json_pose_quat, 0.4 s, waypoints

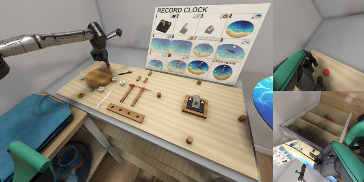R 387 -425 140, 45 86 24, 19 17 -97, 0, tips 15 39 124, 21 51 126, 4 51 124, -12 49 121, -27 59 109. L 635 446 39, 1 0 -100, -57 -82 0, 18, tips 17 -24 106, 17 -70 108, 6 -43 74, -10 -40 66, -21 -39 60. Base. Head 23 32. Camera 192 35 368, 62 33 -71, 38 -92 -10
{"right": {"position": [0.387, -0.425, 0.140], "rotation": [0.756, -0.604, 0.119, -0.222], "gripper": 0.000, "thumb": [0.015, 0.039, 0.124], "index": [0.021, 0.051, 0.126], "middle": [0.004, 0.051, 0.124], "ring": [-0.012, 0.049, 0.121], "little": [-0.027, 0.059, 0.109]}, "left": {"position": [0.635, 0.446, 0.039], "rotation": [0.000, 0.955, -0.297, 0.003], "gripper": 0.018, "thumb": [0.017, -0.024, 0.106], "index": [0.017, -0.070, 0.108], "middle": [0.006, -0.043, 0.074], "ring": [-0.010, -0.040, 0.066], "little": [-0.021, -0.039, 0.060]}, "base": [0.000, 0.000, 0.000], "head": [0.399, 0.559]}

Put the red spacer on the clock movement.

{"right": {"rotation": [0.758, -0.602, 0.118, -0.222], "thumb": [0.018, 0.073, 0.106], "index": [0.019, 0.032, 0.116], "middle": [0.004, 0.049, 0.123], "ring": [-0.011, 0.046, 0.119]}, "left": {"position": [0.642, 0.443, 0.003], "rotation": [0.000, 0.954, -0.298, 0.003], "thumb": [0.017, -0.023, 0.106], "ring": [-0.010, -0.040, 0.065]}}
